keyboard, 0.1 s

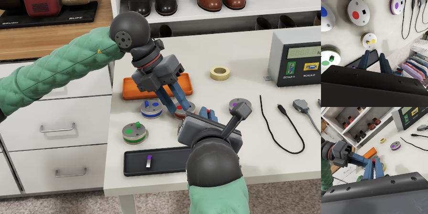R 74 448 579, 6 22 97, 91 38 -14, 7. L 16 486 666, 47 87 -15, 77 -49 -41, 30. Camera 585, -3 59 81, 100 5 0

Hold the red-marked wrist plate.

R> d2 r4 i1 q1 l4 x7 L> d1 f2 w5 k2 q4 j2 z7
